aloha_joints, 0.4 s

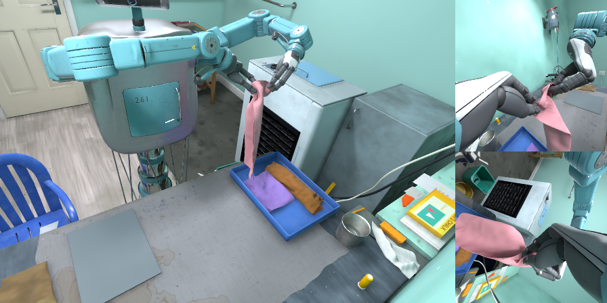R joints 116 -5 -89 94 93 -33 -54, 348 260 440, 61 54 -57, -74 65 -17, 0, tips 13 40 125, 23 48 125, 2 49 126. L joints 56 108 -44 115 156 -53 -27, 355 333 442, -2 -59 -80, -84 44 -30, 0, tips 14 -38 125, 21 -50 125, 4 -48 125. Torso joints 376. Base. Camera 945 -253 814, -62 46 -64, 53 84 9
[0.972, 1.892, -0.772, 2.006, 2.721, -0.921, -0.477, 0.00, 0.014, -0.038, 0.125, 0.021, -0.050, 0.125, 0.004, -0.048, 0.125, 2.022, -0.088, -1.562, 1.639, 1.630, -0.580, -0.940, 0.00, 0.013, 0.040, 0.125, 0.023, 0.048, 0.125, 0.002, 0.049, 0.126, 0.376, 0.000, 0.000, 0.000]

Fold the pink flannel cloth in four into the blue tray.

[1.143, 1.950, -0.960, 2.011, 2.749, -0.884, -0.556, 0.00, 0.018, -0.066, 0.113, 0.019, -0.032, 0.117, 0.005, -0.040, 0.121, 2.034, -0.150, -1.586, 1.622, 1.373, -0.532, -0.533, 0.00, 0.017, 0.065, 0.114, 0.019, 0.032, 0.118, 0.005, 0.039, 0.121, 0.377, 0.000, 0.000, 0.000]
